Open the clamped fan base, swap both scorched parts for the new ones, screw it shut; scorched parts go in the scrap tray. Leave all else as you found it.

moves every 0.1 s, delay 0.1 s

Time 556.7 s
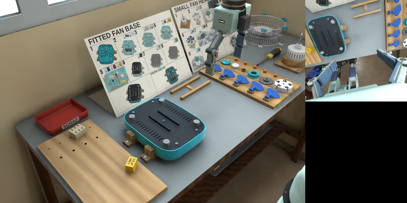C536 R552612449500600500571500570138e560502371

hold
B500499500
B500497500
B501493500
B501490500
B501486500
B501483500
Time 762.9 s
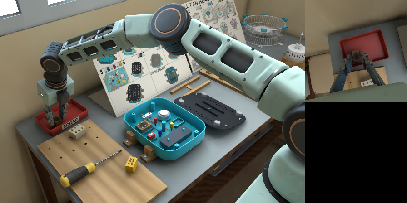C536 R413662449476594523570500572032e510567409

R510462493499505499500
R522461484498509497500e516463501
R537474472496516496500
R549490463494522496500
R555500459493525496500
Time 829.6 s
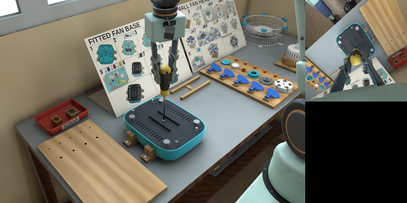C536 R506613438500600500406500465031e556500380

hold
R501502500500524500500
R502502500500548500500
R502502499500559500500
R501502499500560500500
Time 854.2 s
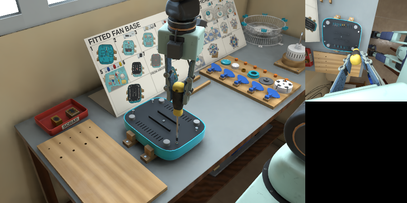C536 R514611410500600500595500468031e559492353

R502500499500442499500
R502500500500442499500
R501500500499442499500
R501500500499442500500
R502500501500442500500
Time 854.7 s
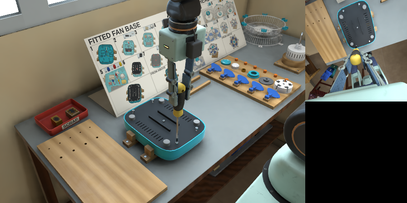C536 R515611409500600499573500569031e560491353

R502499501500441500500
R501499501500441500500
R501500502500442500500
R501500502501442500500
R500500502501443500500
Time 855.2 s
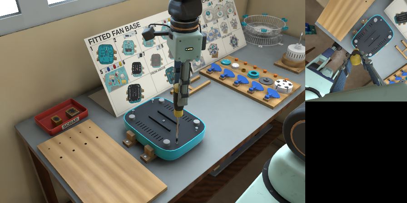C536 R515611410500600500462500593031e560491353

R500500502500442499500
R499500502500442499500
R499500501500442500500
R499500501500442500500
R499502501500446500500
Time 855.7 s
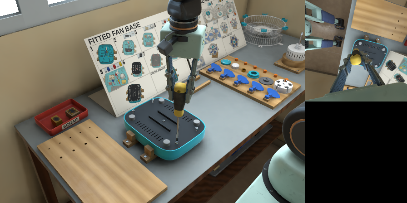C536 R515611411500600500402500521031e560492354

R499504501500465500500
R500506500
hold
R500502500
hold
hold
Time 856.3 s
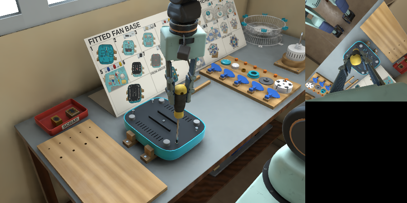C536 R515613411500600500402500480031e559492355

R501502500500524500500
R501502499500548500500
R501502498500557500500
R501502498500559500500
R501502498500559500500
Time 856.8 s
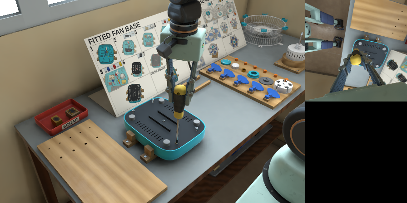C536 R515613411500600500411500545031e559492354

R500502498500559500500
R499502498500559500500
R499502499500558500500
R499502499500558501500
R499502499500559501500
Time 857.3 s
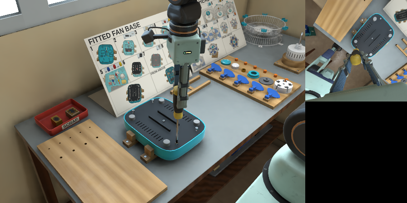C536 R515613410501600500497500600031e559492354

R499502499500560501500
R498502499500560500500
R498502500500560500500
R498502500500559501500
R498502500500559501500
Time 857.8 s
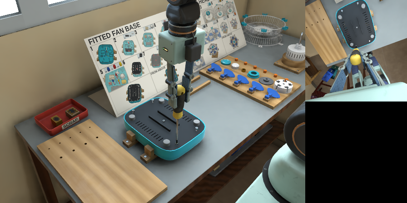C536 R514613409500600500587500549031e559492354

R498502501500559500500
R498502501500558500500
R499502501500559501500
R500502501501559501500
R500502502500559500500
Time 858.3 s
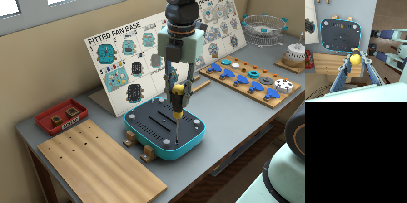C536 R514613410500600500584500445031e558492354

R500502502500559500500
R500501501500554500500
R500498500501534500500
R500494500501510500500
R500494500500478500500
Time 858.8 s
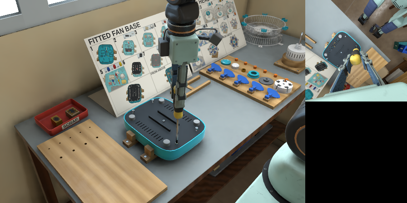C536 R514612410500600501516501401031e558492353

R500497499499454500500
R500500499500443500500
R500500498500443500500
R501500498500442499500
R501500499500442499500
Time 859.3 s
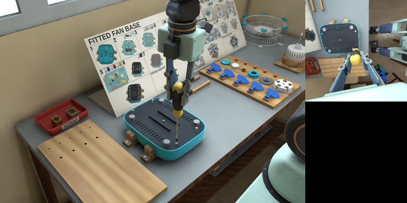C536 R514612410499600500585500448031e559492353

R501500499500441500500
R502499499500442500500
R502499499500443500500
R501500500500443499500
R501500501500441499500
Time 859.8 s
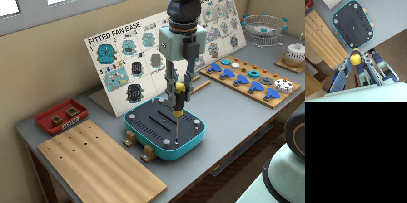C536 R514612409500600500586500551031e560491353

R502500501500441500500
R502500501500443500500
R501500501500443500500
R500500501500442499500
R500500502500442499500
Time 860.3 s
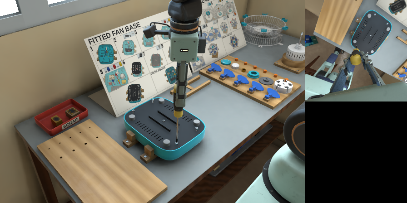C536 R515612410500600500494500600031e560492353

R500499502500442500500
R500499502500441500500
R500500501500442500500
R499500501500443500500
R499501501500443500500
